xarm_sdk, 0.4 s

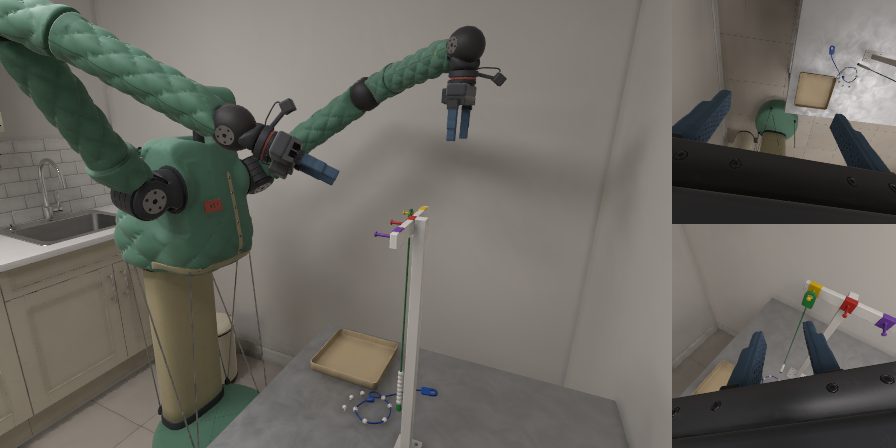R 767 -263 540, 79 43 -43, 59 -73 35, 42. L 909 119 608, 0 0 -100, 0 -100 0, 110. Camera 1168 -894 657, -50 82 -28, 85 52 1
right.set_servo_cartesian([766.9, -263.1, 539.8, 141.1, -56.0, 72.9])
right.set_gripper_position(322)
left.set_servo_cartesian([908.9, 119.3, 607.7, -180.0, 0.1, 0.0])
left.set_gripper_position(850)

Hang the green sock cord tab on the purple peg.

right.set_servo_cartesian([785.6, -258.1, 529.7, 146.1, -61.8, 59.3])
left.set_servo_cartesian([908.0, 116.6, 608.7, -179.9, 0.0, 0.0])
